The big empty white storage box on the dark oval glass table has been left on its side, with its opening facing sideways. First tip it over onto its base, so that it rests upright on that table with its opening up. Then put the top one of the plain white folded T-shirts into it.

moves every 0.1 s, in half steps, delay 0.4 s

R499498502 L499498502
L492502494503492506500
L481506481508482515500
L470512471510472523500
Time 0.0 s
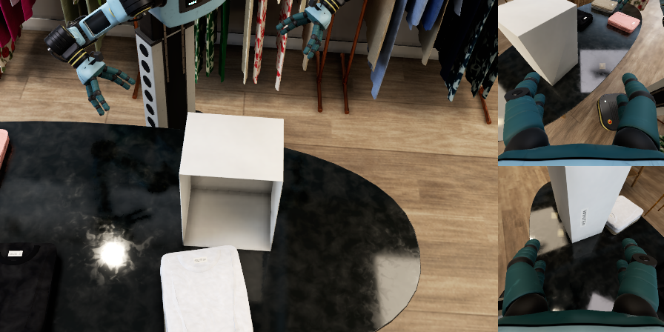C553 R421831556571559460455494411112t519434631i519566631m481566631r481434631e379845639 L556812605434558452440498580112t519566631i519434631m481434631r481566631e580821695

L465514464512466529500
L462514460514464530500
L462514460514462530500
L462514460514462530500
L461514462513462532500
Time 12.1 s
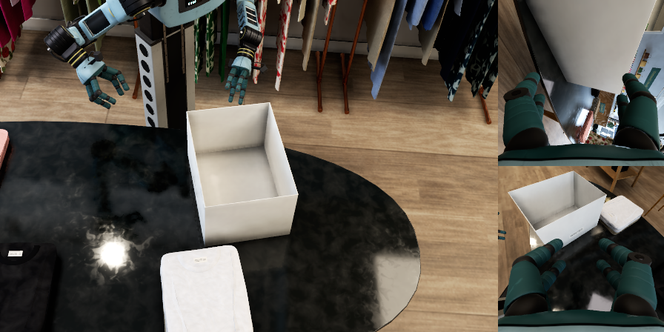C553 R421831556571559460455494411049t519467631i519533631m481533631r481467631e379845638 L516880615479543412490410458112t518566631i519434631m481434631r481566631e521862740

L606462522500482500500
L567476515
L532488508498494499500
L512494504
hold
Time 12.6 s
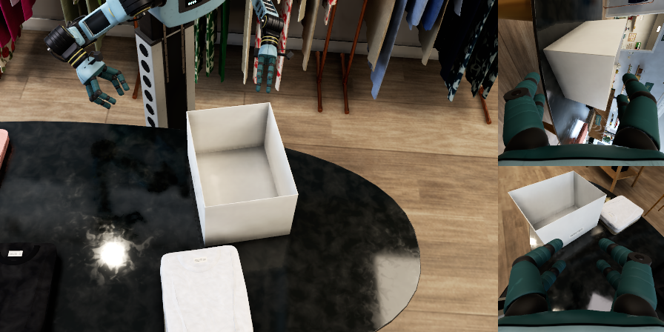C553 R421831556571559460455494411049t519467631i519533631m481533631r481467631e379845638 L541871621491543410496410457112t518566631i519434631m481434631r481566631e531858744

hold
hold
hold
hold
R501498503
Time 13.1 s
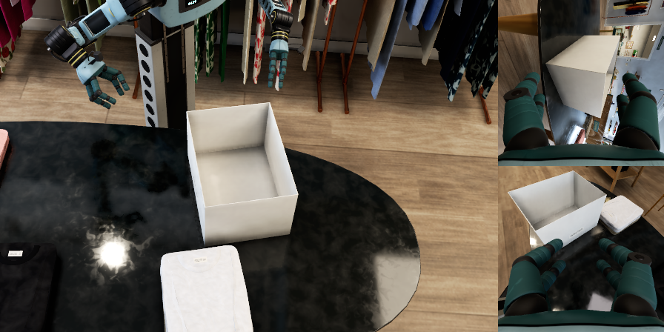C553 R421831556571559460455494411049t519467631i519533631m481533631r481467631e379845639 L547869622494542410497409458112t518566631i519434631m481434631r481566631e532858745

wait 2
R502500501
R506502492501502498500
R515506476501502494500e506508480
R526512455503504490500e511514463
R542518432505506487500e515520445
R563522413505506487500e522520428
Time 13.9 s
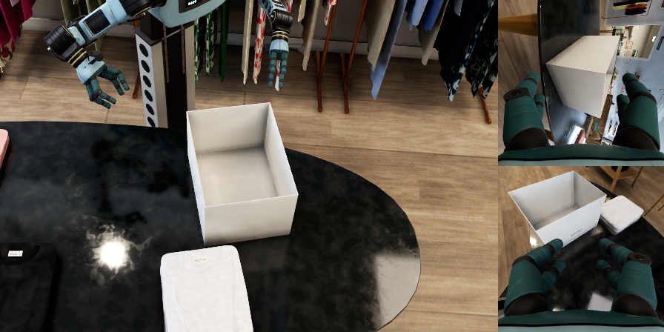C553 R421831556571559460455494411049t519467631i519533631m481533631r481467631e379845638 L547869622494542410497409458112t518566631i519434631m481434631r481566631e532858745

R588524401502502488500e531522410
R615518397496494491500e541520395
R642508401486484497500e550514379
R664494407478474504500e557500370
R676482414468470513500e562484363
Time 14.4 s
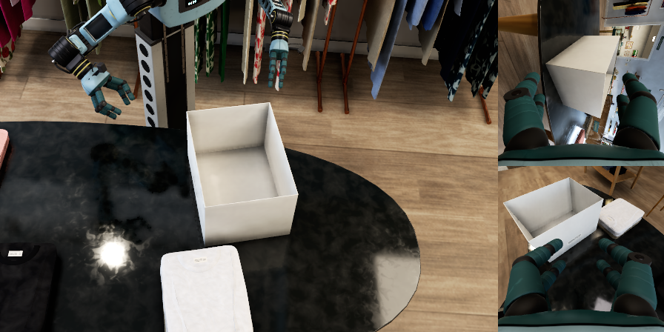C553 R429834545574554460452501412049t519467631i519533631m481533631r481467631e382849626 L547869622494542410497409458112t518566631i519434631m481434631r481566631e532858745

R678472419461468523500e565466363
R665468422455472530500e561448370
R643464421450478539500e554430379
R611462418444484547500e544416394
R572460409441492553500e534406409
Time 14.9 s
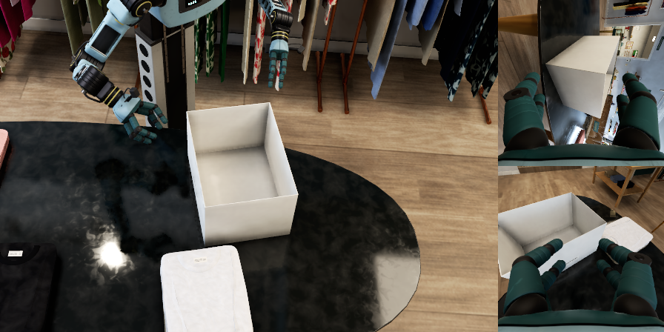C553 R460835525579551466466490406049t519467631i519533631m481533631r481467631e393848599 L547869622494542410497409458112t518566631i519434631m481434631r481566631e532858745

R534458400440498554500e520402427
R495456393440506554500e507400443
R459454388443510554500e496406460
R430452391448516552500e490414472
R412452400454518548500e484422483
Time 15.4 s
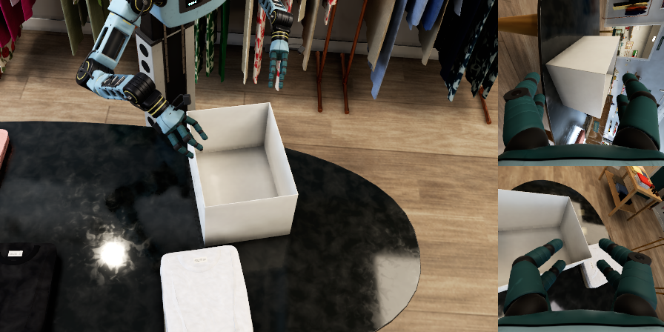C553 R485829507567561457489451413049t519467631i519533631m481533631r481467631e403831577 L548869622494542410497409458112t518566631i519434631m481434631r481566631e532858745

R404454411462520543500e482434491
R407458427468518535500e481446497
R417464443474516527500e485460499
R435472461483512520500e488472501
R457482478489508512500e493484501
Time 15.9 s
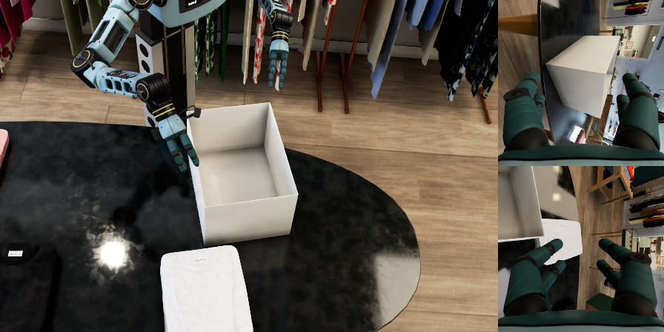C553 R476820484540560431507423437049t519467631i519533631m481533631r481467631e401814571 L547869622494542410497409458112t518566631i519434631m481434631r481566631e532858745

hold
hold
hold
hold
hold
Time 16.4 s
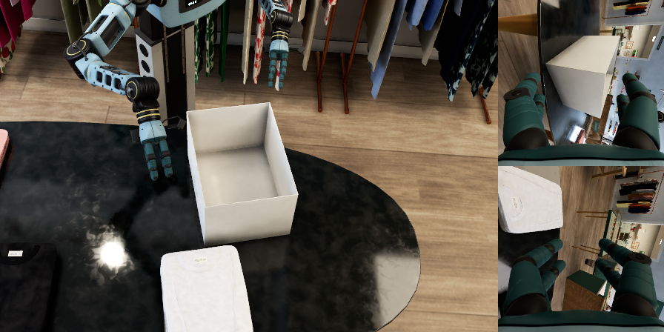C553 R461815474524555420515416447049t519467631i519533631m481533631r481467631e399808571 L547869622494542410497409458112t518566631i519434631m481434631r481566631e532858745

hold
R499496506
hold
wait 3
R500500504 L501504503
R500508504e503510499 L501510503e503510499
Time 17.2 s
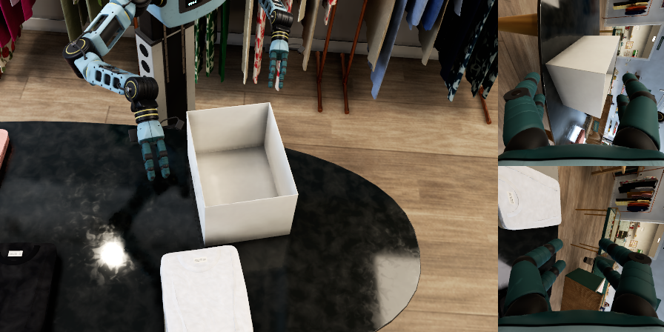C553 R461814474523554419515416448049t519467631i519533631m481533631r481467631e398808572 L547869622494542410497409458112t518566631i519434631m481434631r481566631e532858745

R500518504e503520499 L499520502e503520499
R501528503e503532499 L499530502e503532499
R501538503e503542499 L499540502e503542499
R501548503e503550499 L501550503e500550500
R500558504e500554500 L501560503e500554500
R500562504e500556500 L501562503e500554500
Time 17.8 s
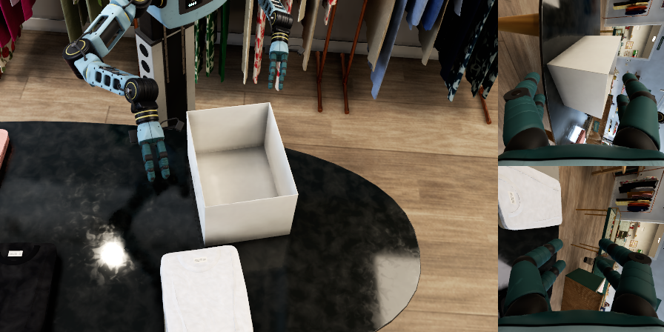C553 R461817474523555420515416448049t519467631i519533631m481533631r481467631e398810572 L547872622494542410497409458112t518566631i519434631m481434631r481566631e532860745

R500560504e500556500 L500562504e500554500
R499556502e500556500 L500558504e500554500
R499552502e503556499 L501556503e500556500
R501552503e503556499 L499554502e501556498
R500554504e503556499 L499554502e501556498
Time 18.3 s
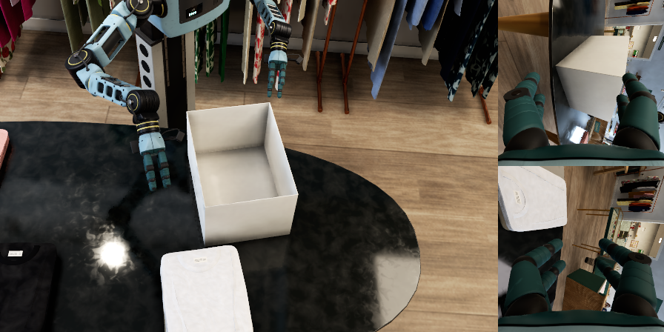C553 R461829474523555420515416447049t519467631i519533631m481533631r481467631e398821572 L548884622494542410497409458112t518566631i519434631m481434631r481566631e532870745

R500552504e503556499 L499552502e501556498
R500552504e501554498 L501554503e500556500
R501550503e503554499 L501554503e501556498
R501550503e503554499 L501552503e501556498
R501552503e503556499 L501554503e500556500
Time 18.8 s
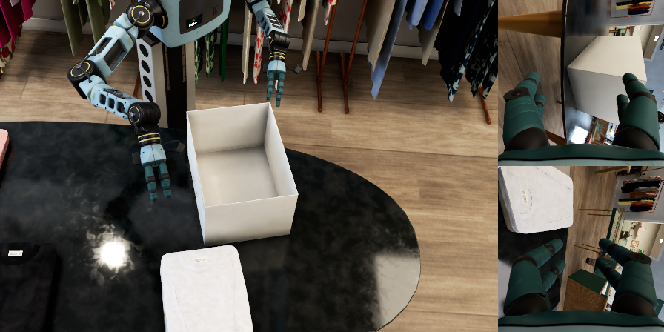C553 R461840474523555420515416448049t519467631i519533631m481533631r481467631e398832572 L547895622494542410497409458112t518566631i519434631m481434631r481566631e532882745

R500552504e503556499 L501554503e500556500
R498556504e500556500 L499556502e500556500
R499554502e503556499 L499554502e501556498
R499554502e503556499 L499556502e500556500
R501550503e503556499 L501552503e500556500
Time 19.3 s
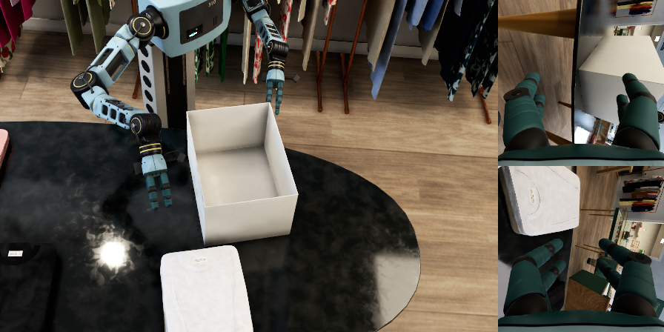C553 R461851474523555420515416448049t519467631i519533631m481533631r481467631e398843572 L548906622494542410497409458112t518566631i519434631m481434631r481566631e532893745

R501552503e503556499 L501554503e500556500
R500552504e503556499 L501554503e500556500
R500552504e503556499 L501554503e500556500
R501550503e503556499 L499552502e501556498
R501552503e503554499 L499554502e503556499
